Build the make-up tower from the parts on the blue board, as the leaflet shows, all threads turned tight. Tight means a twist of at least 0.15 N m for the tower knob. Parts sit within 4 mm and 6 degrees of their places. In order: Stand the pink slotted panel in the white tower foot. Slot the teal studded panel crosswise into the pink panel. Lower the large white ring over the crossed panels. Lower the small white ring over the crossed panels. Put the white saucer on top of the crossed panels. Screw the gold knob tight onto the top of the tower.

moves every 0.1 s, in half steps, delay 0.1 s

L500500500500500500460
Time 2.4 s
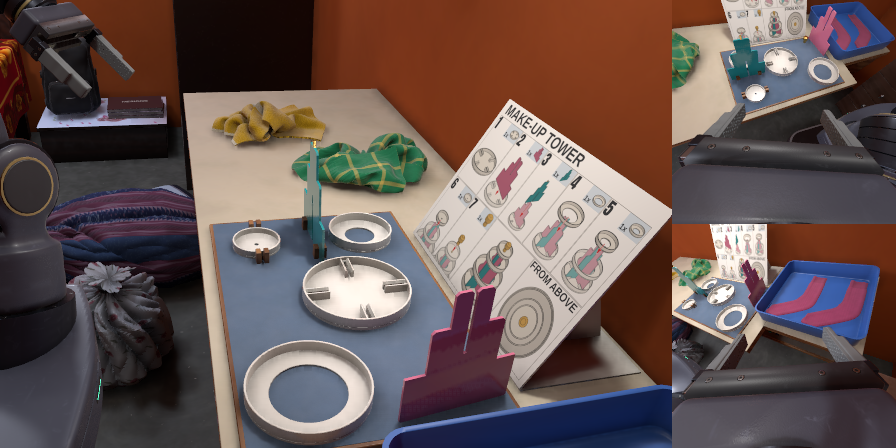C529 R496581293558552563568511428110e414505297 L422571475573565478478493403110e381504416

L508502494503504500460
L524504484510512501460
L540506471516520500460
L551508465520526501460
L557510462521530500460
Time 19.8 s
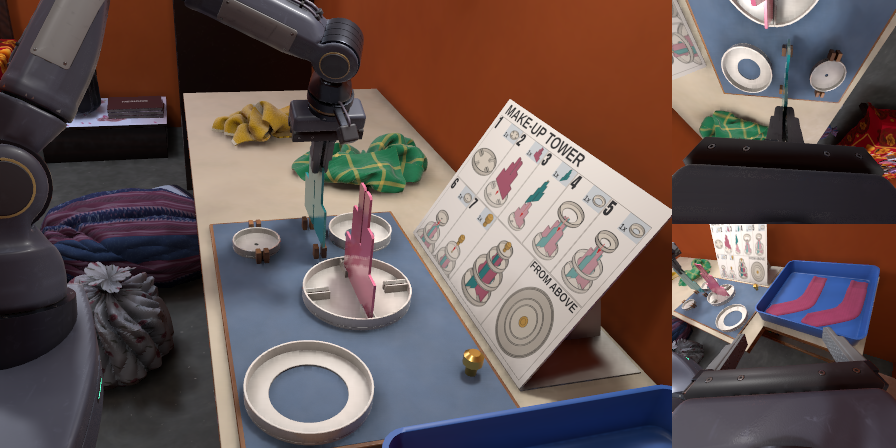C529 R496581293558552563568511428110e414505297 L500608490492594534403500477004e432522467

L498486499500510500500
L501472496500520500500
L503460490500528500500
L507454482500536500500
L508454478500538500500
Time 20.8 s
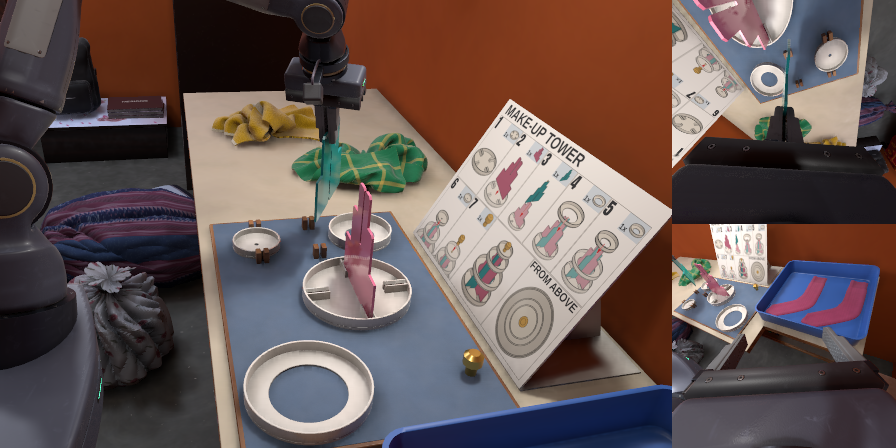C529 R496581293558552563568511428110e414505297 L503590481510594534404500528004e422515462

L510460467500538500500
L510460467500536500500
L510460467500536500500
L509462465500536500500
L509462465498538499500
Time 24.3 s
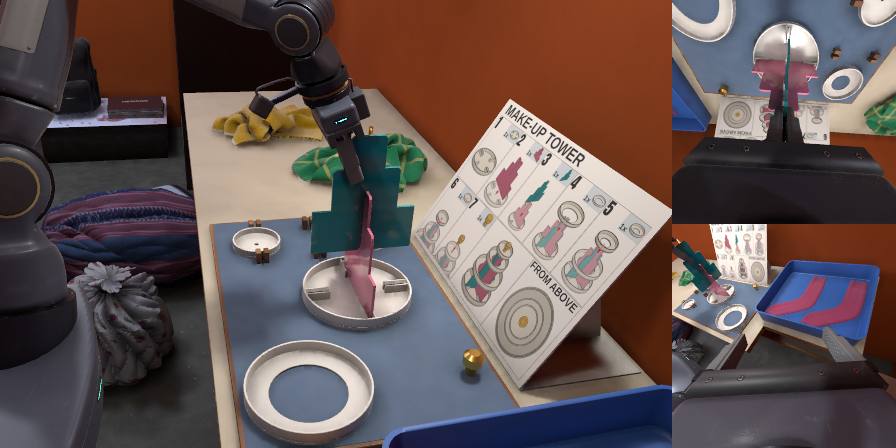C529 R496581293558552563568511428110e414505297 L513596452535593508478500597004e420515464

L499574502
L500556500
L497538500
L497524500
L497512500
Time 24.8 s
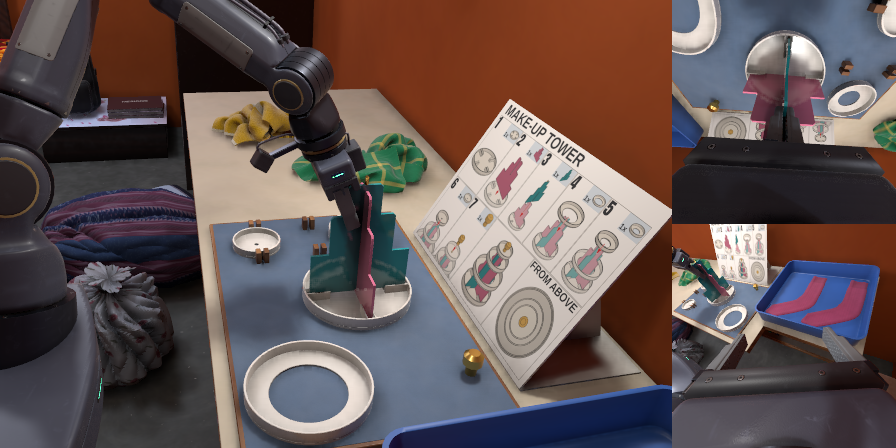C529 R496581293558552563568511428110e414505297 L513613452535593508478500597004e427519467

hold
hold
L499498502
hold
hold
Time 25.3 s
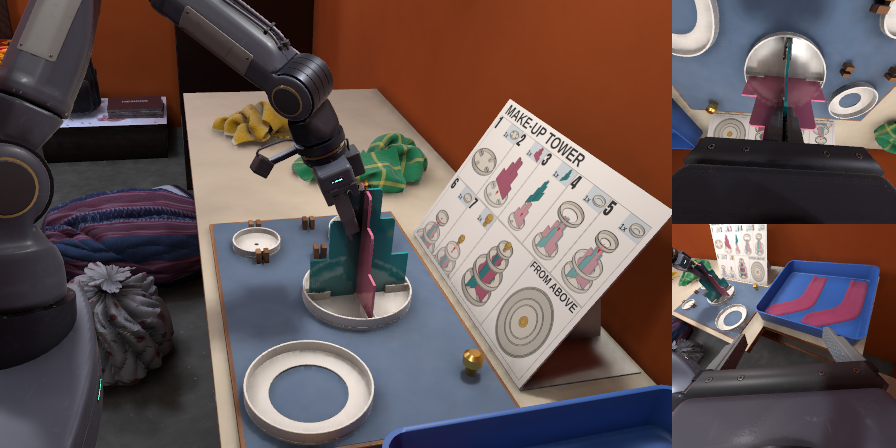C529 R496581293558552563568511428110e414505297 L513615452535593508478500597004e428520467

hold
L498500499500500500518
hold
hold
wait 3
L493472499
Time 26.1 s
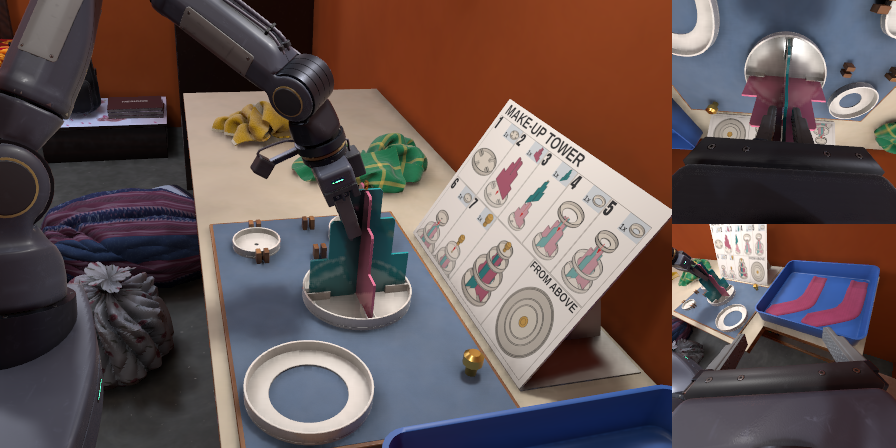C529 R496581293558552563568511428110e414505297 L513615452535593508478500597022e428520467

L484452494502502501500
L456460481502504501500
L428486467499504502500
L420520455499504502500
L428548446500506503500
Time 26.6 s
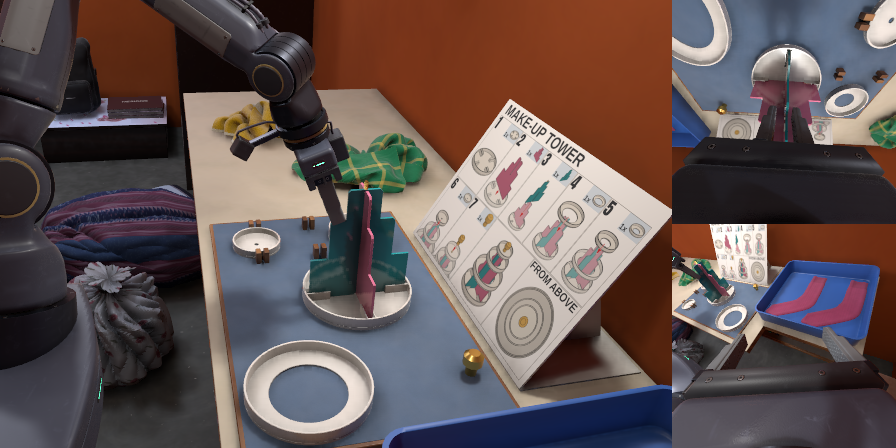C529 R496581293558552563568511428110e414505297 L504608448534594507480500598022e419514463

L452562433500506503500
L476564421499504502500
L499562412499504502500e588530505
L511558417500506503500
L512552434
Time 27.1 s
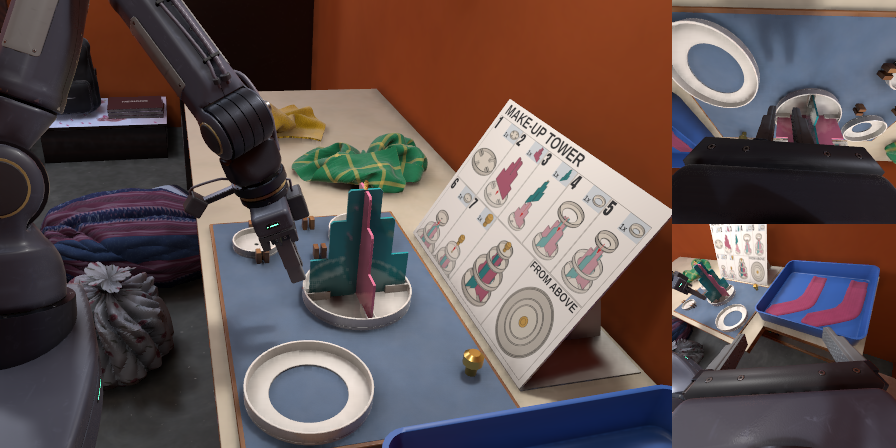C529 R496581293558552563568511428110e414505297 L494623429533594506484499599022e428516461

L508542457499502502500
L501522480
hold
hold
hold
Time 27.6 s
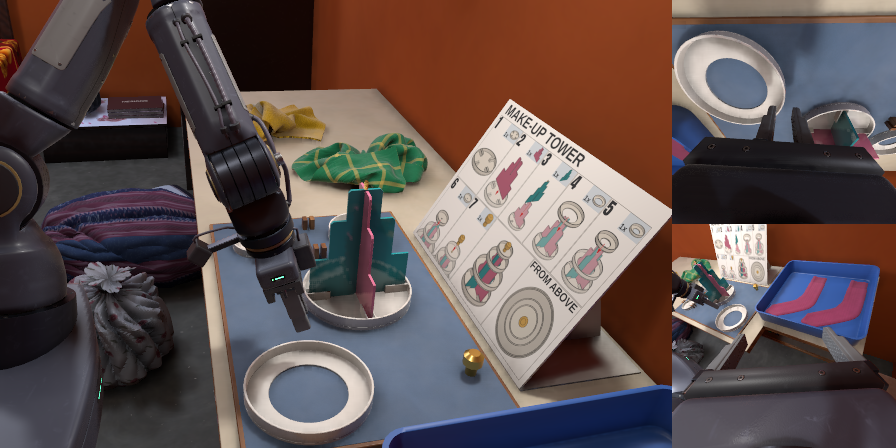C529 R496581293558552563568511428110e414505297 L496632419532595505486499599022e442521459

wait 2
L499500502
L502500501
hold
L497498500
hold
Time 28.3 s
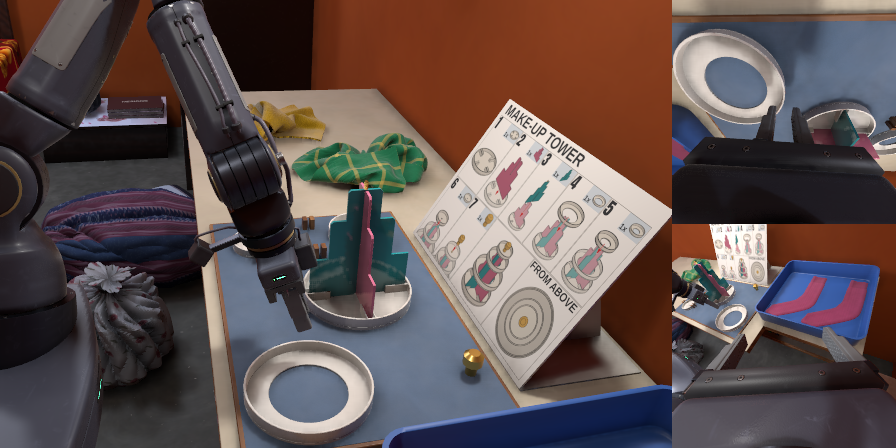C529 R496581293558552563568511428110e414505297 L496632419532595505486499599022e442522459

hold
L500516500
L500534500
L498542499
L497538500
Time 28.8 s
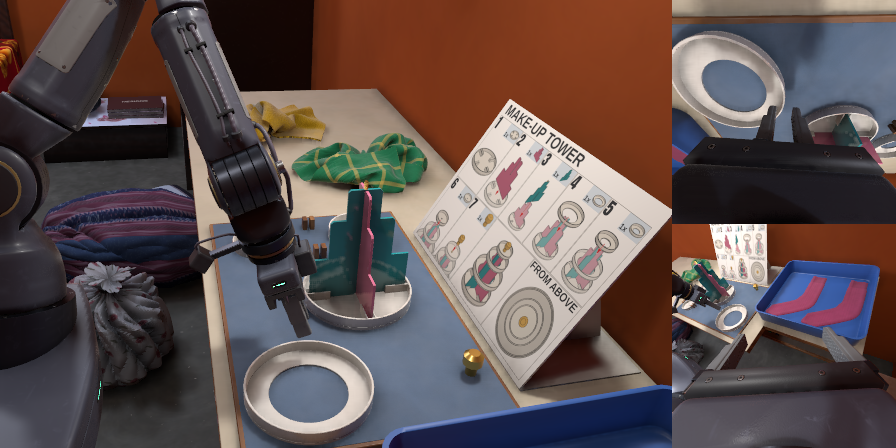C529 R496581293558552563568511428110e414505297 L496636419532595505486500599022e445523459

L497530500
L497522500
hold
hold
hold
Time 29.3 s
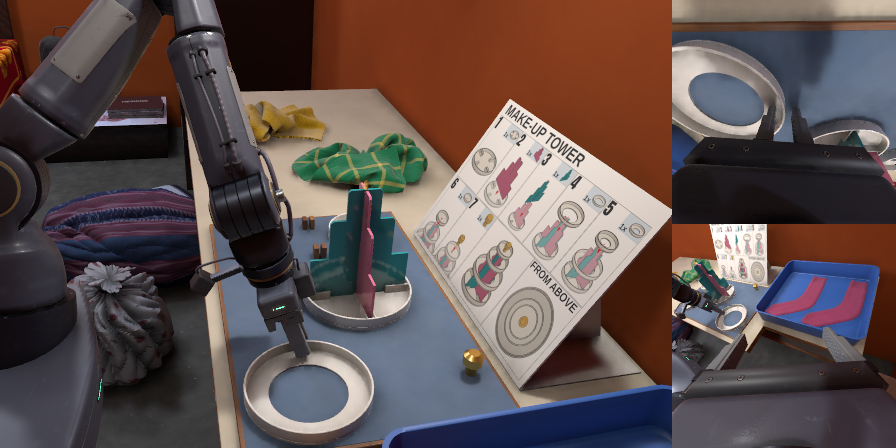C529 R496581293558552563568511428110e414505297 L496643419531595505486500599022e451528458

L499500502498500499478
hold
hold
L498498499
hold
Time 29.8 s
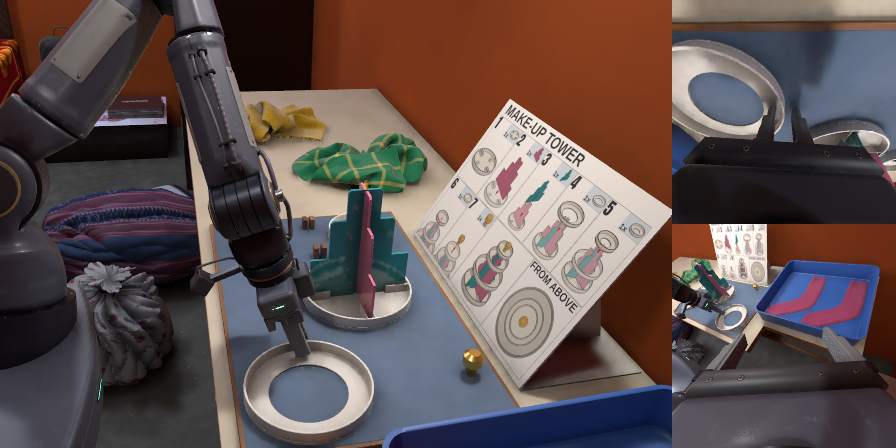C529 R496581293558552563568511428110e414505297 L496643419532595504486500599014e451528459

hold
hold
hold
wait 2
L499472502500498500500
L499442502500494500500
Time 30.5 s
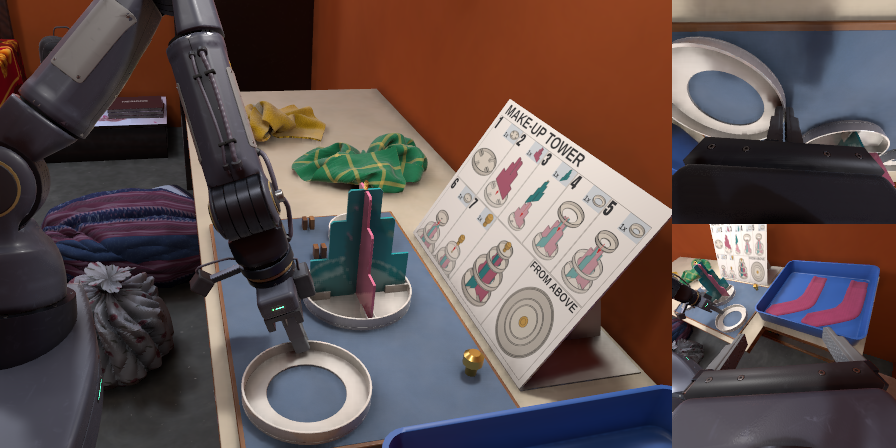C529 R496581293558552563568511428110e414505297 L496643419532595504486500599003e451528458

L499416504500488500500
L499404510500484500500
L500396518500482500500e421460503
L501398527500482500500e422468504
L504402538500482500500
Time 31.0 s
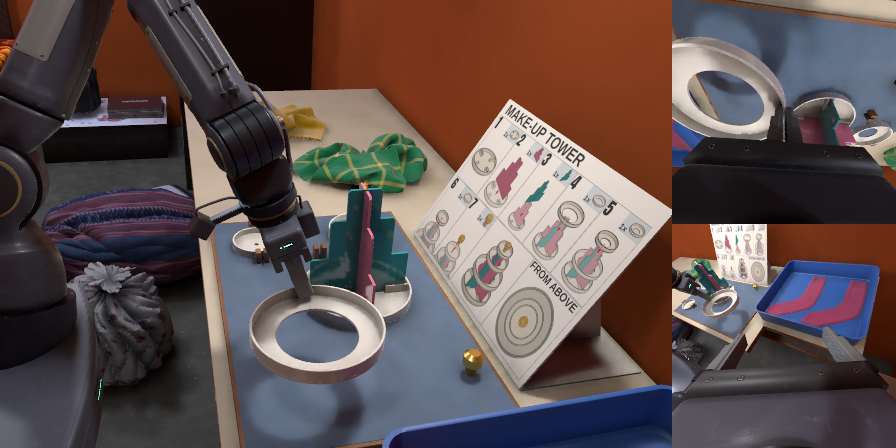C529 R496581293558552563568511428110e414505297 L497619422531595509474499596003e434517458

L506408548500482500500
L509412560498482499500
L509422569498482499500
L512432579500482500500
L512438587502482501500
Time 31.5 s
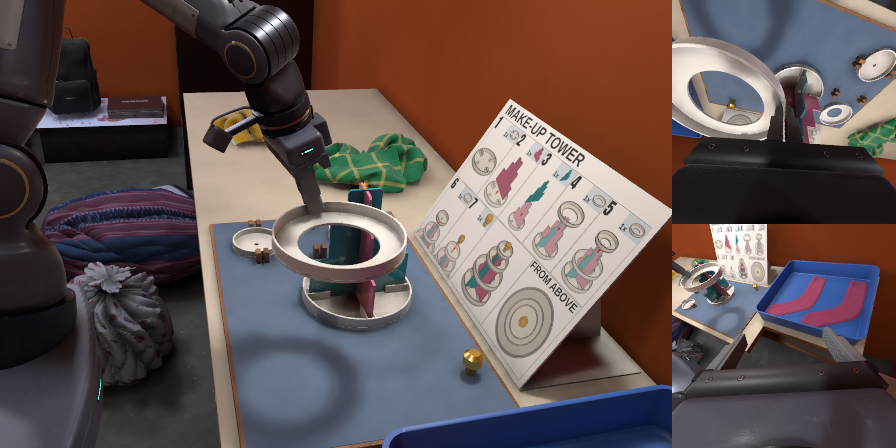C529 R496581293558552563568511428110e414505297 L499596437529595513458500591003e416511457

L513446593500482500500
L514454594501482498500
L514468600501482498500
L513488593501484498500
L509514569500486500500
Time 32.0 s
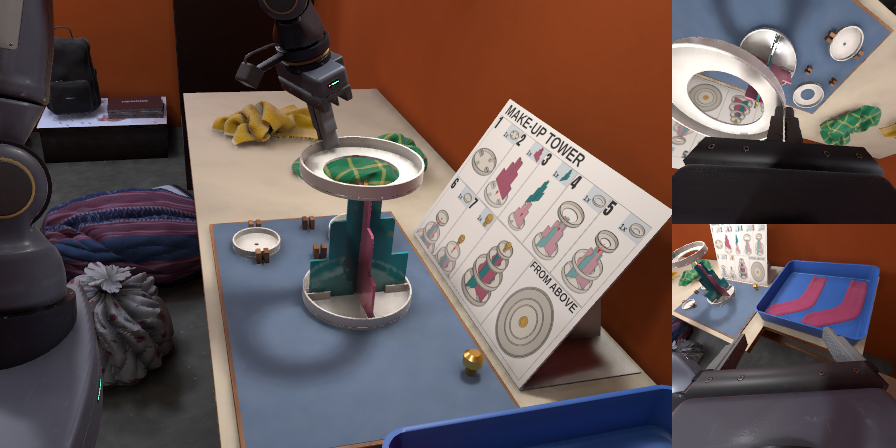C529 R496581293558552563568511428110e414505297 L503584462526595518444500583003e412510457

L504532532500490500500
L501526511
hold
hold
hold
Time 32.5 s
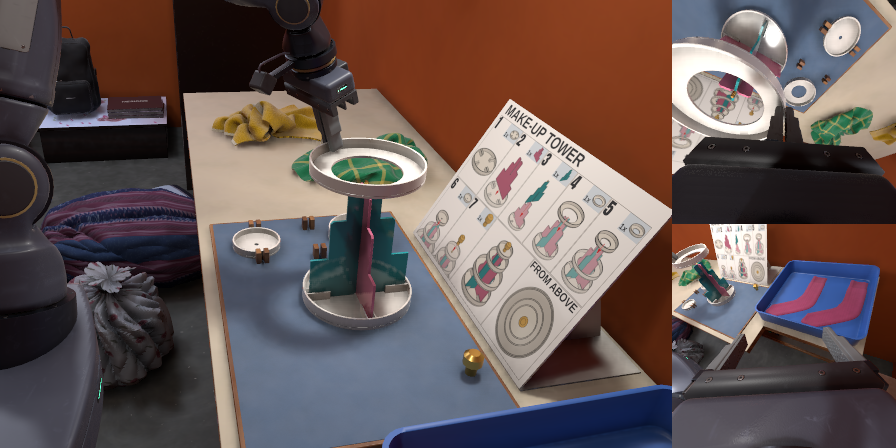C529 R496581293558552563568511428110e414505297 L505589469525595520439499579003e415512459

hold
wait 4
L498512499
L498530499501498498500
L498554499
L498572499e523516520
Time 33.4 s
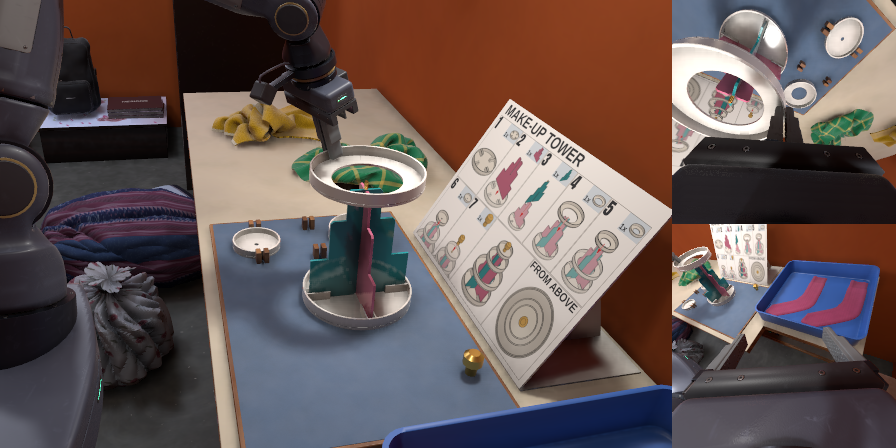C529 R496581293558552563568511428110e414505297 L505594469525594521438499579003e416512460

L497570500e523516522
L497558500
L497552497
L497554497
L497560500
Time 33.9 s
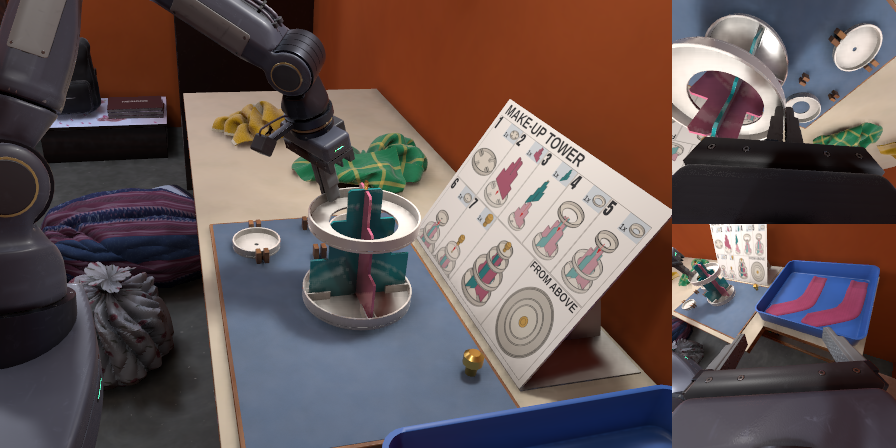C529 R496581293558552563568511428110e414504297 L505611469525594521438499579003e422516464

L496566499
L497552497
L498530499
L498510499
L497502500
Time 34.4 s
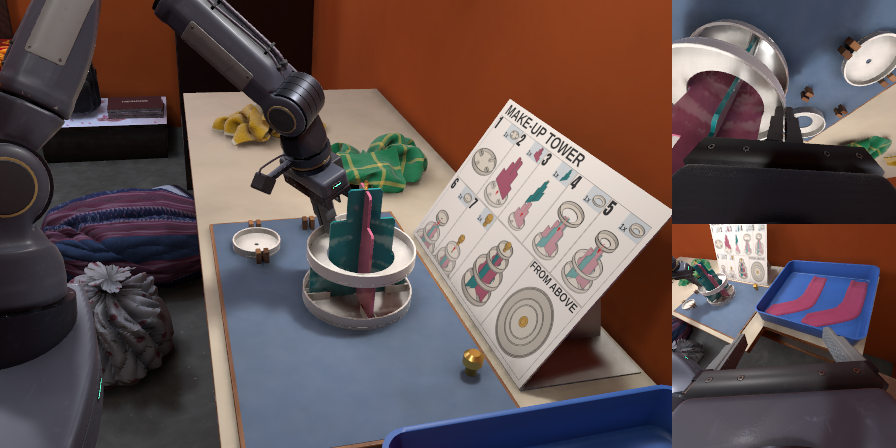C529 R496581293558552563568511428110e414504297 L505624469525594521439499579003e429520467

hold
hold
L497500500500500500513
hold
hold
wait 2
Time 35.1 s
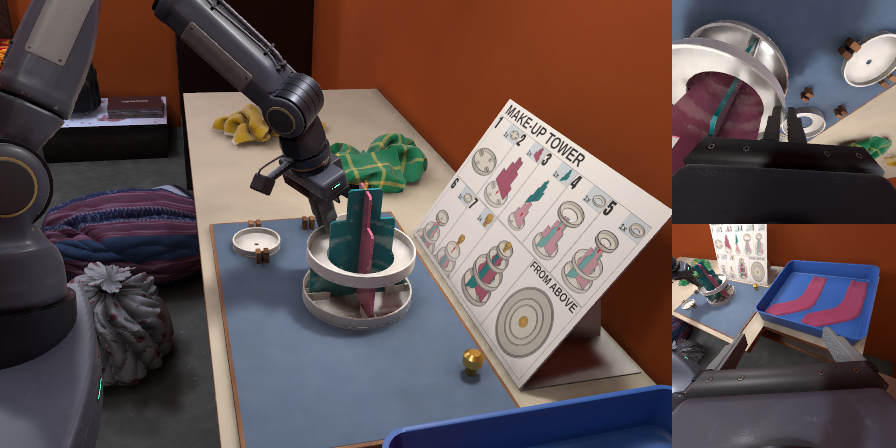C529 R496581293558552563568511428110e414504297 L505625469526594521439499579015e429520467

hold
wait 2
L499474502500498500500
L499450507501496498500
L503446534503494497500
L505460562503492497504
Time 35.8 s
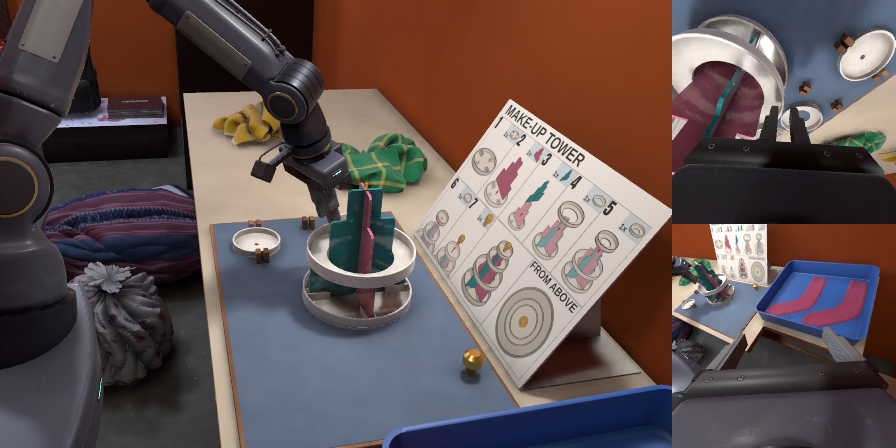C529 R496581293558552563568511428110e414504297 L505618470526594522437499578016e427518466

L506492582503490497500
L506524587503490497500e511526530
L507540590503492497500
L507540590501492496500
L508540589501490496500
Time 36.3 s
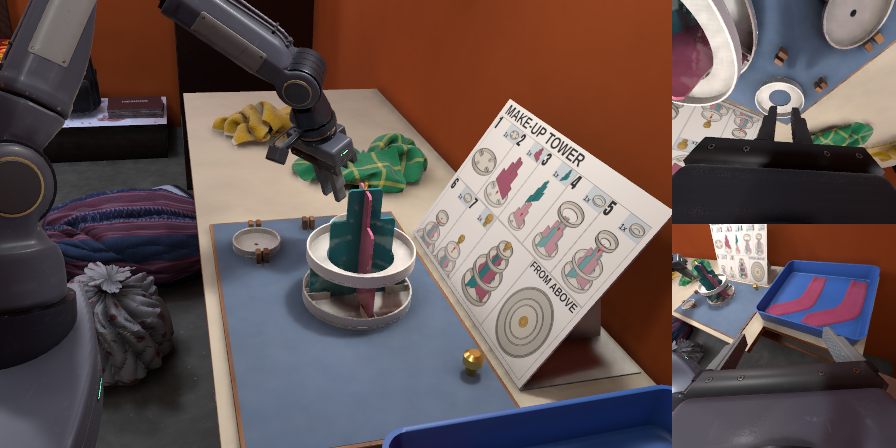C529 R496581293558552563568511428110e414505297 L507621493526593526431499572020e426522471

L506542585503490497500
L505540565503492497500
L501534538
L498520517501498498500
L499504504
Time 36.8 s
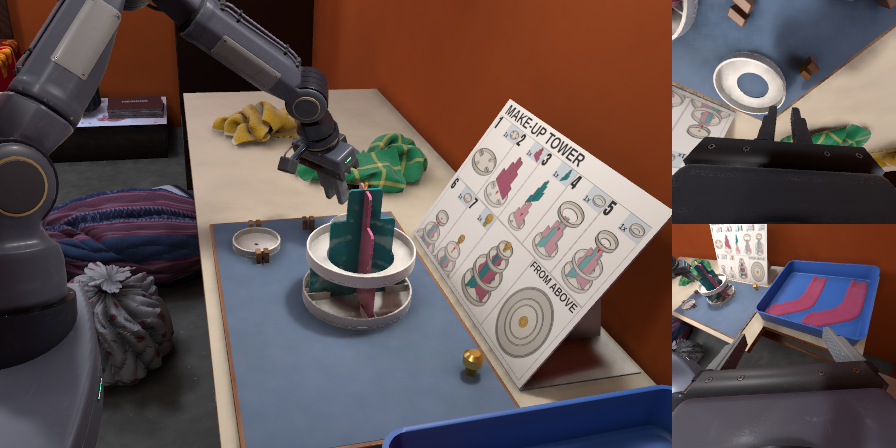C529 R496581293558552563568511428110e414505297 L509632510526592528426500567020e432531478

hold
hold
L500516497
L503534497
L503542497
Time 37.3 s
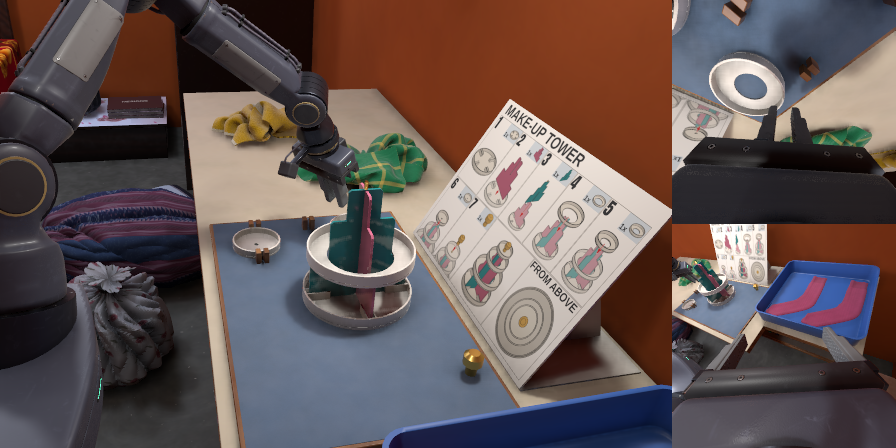C529 R496581293558552563568511428110e414505297 L509634510526592529426500567020e433532478

L500538500
L498530499
L498522499e508514507
L498510499e503508505
Le502502501
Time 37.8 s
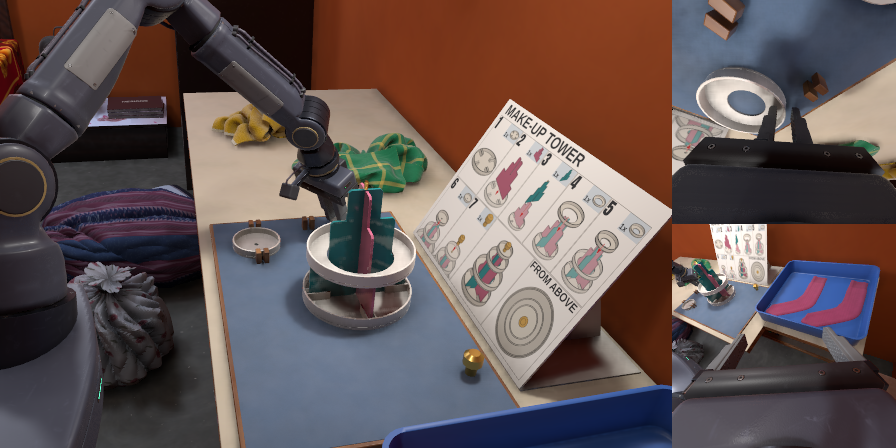C529 R496581293558552563568511428110e414505297 L510643510526592529426500567020e437537480

hold
L498498499502500501480
hold
hold
hold
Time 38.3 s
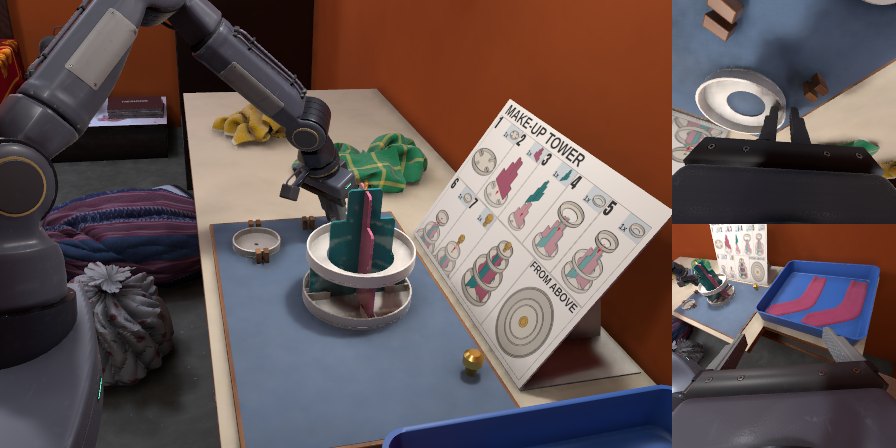C529 R496581293558552563568511428110e414505297 L510643510526592529426499567009e438537480

hold
hold
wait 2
L498474499
L498446499
L498418499
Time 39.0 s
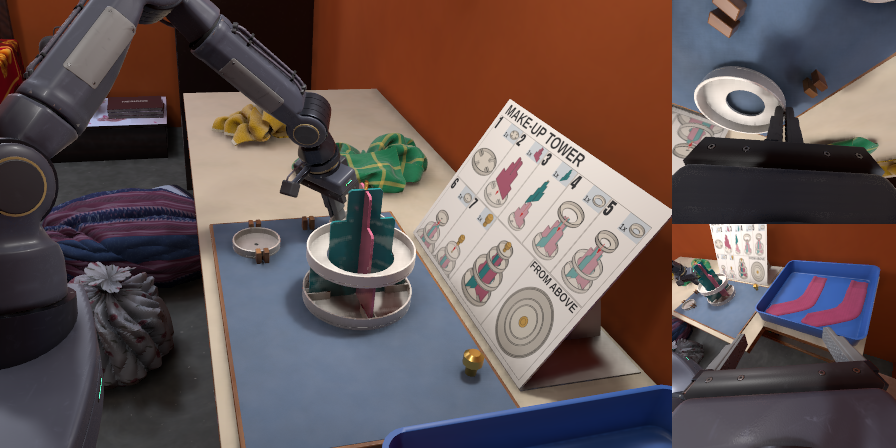C529 R496581293558552563568511428110e414505297 L510639510526592529426499567003e437536480

L497406497
L497398492e460462482
L497400485e464466480
L498400475e467464474
L499406465
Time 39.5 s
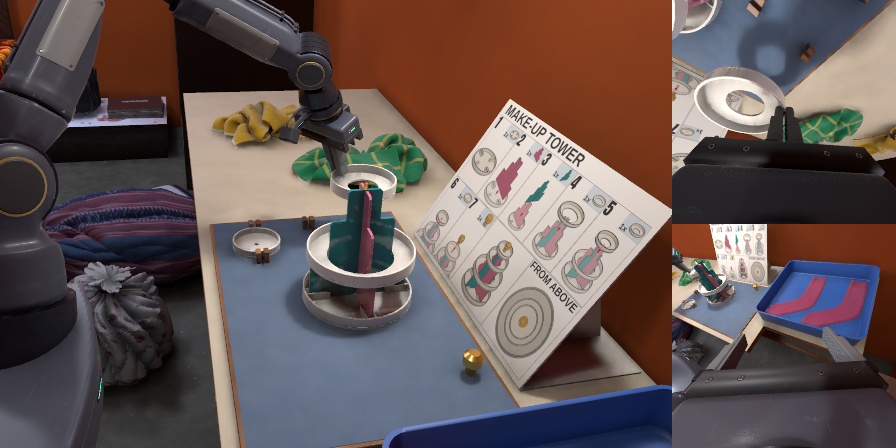C529 R496581293558552563568511428110e414505297 L509614507526592529426499567003e427526475

L496414452
L495420438
L495432427
L494444418
L493456410
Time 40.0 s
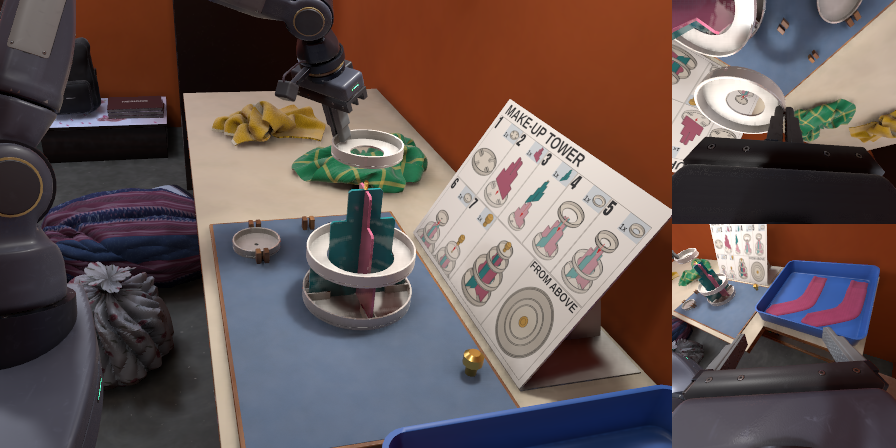C529 R496581293558552563568511428110e414505297 L509593492526592529426499567003e420516466

L494464405
L494474403
L494484405500500500500
L493502428
L495516456
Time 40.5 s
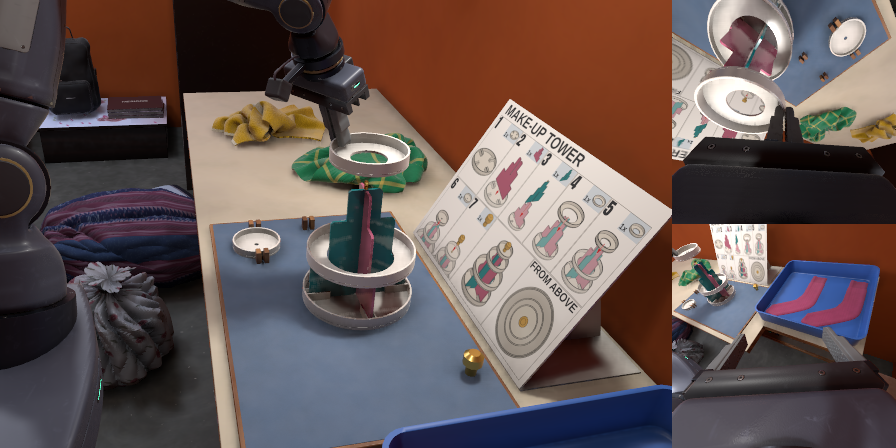C529 R496581293558552563568511428110e414505297 L507586466526592530426499567003e417512459

L496514480
L498506493
hold
hold
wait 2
L497510500
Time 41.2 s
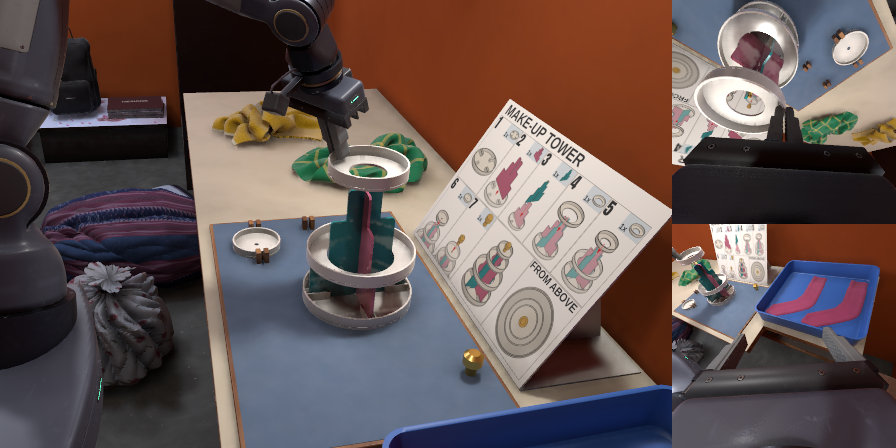C529 R496581293558552563568511428110e414505297 L507589463526592530426499567003e418512458

L497522500
L497532500
L497536500e515510513
L497550500
L497564500500500500500
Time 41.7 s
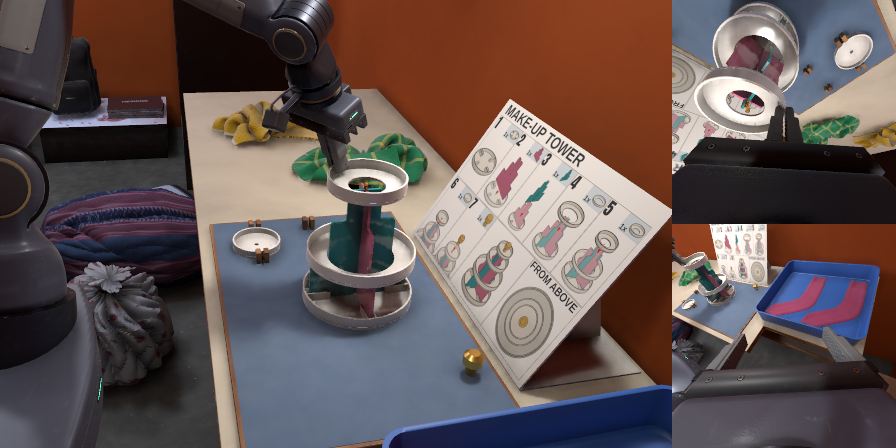C529 R496581293558552563568511428110e414505297 L507596463526592530426499567003e420513460

L498556499
L497536497
L496516499
hold
hold
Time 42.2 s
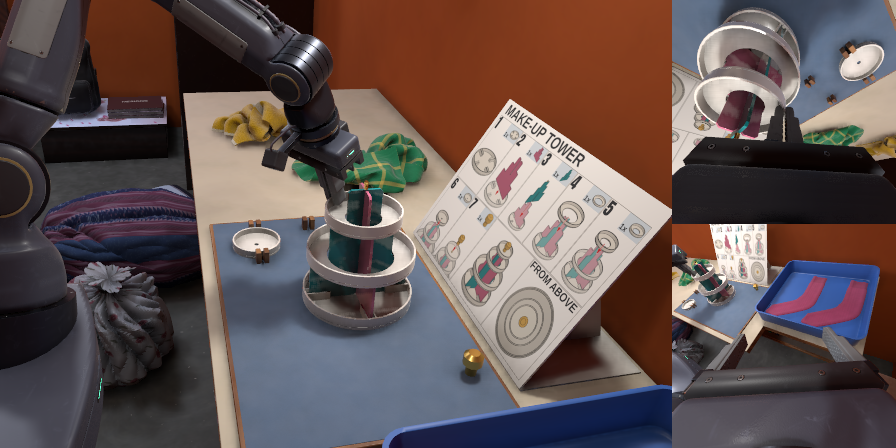C529 R496581293558552563568511428110e414504297 L507608462526592530426499567003e425515462

hold
L500498500500500500513
hold
hold
hold
hold
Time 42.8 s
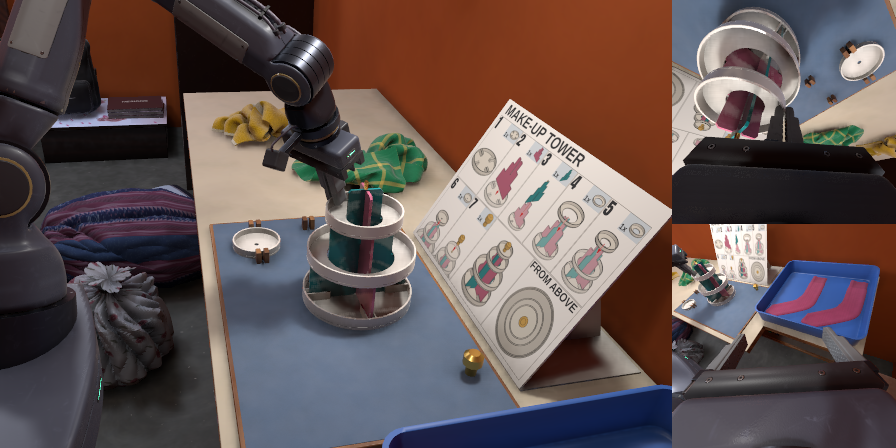C529 R496581293558552563568511428110e414504297 L507608463525592530426499567007e426516462

hold
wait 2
L496472502500492500500
L490452505499486502500
L473468522497480500500
L455500543497474500504
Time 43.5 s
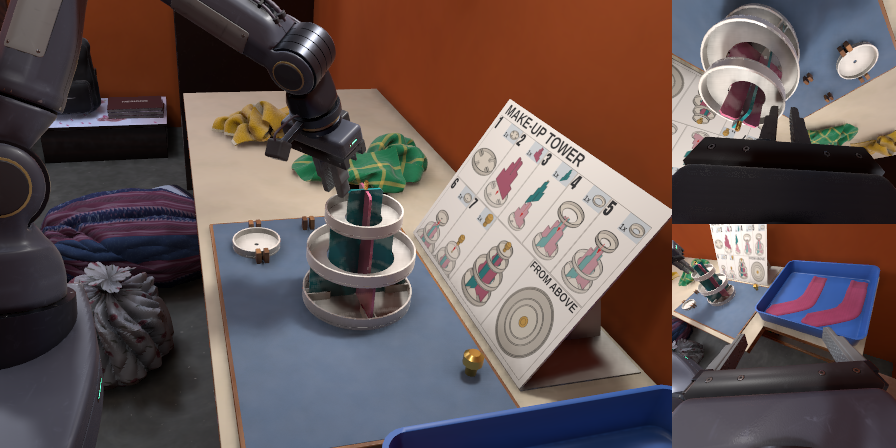C529 R496581293558552563568511428110e414504297 L506603463524592531423499563016e424514461

L446538551496472502500
L447564549496472502500
L446576551496472502500
L447576549496474502500
L447576549496474502500
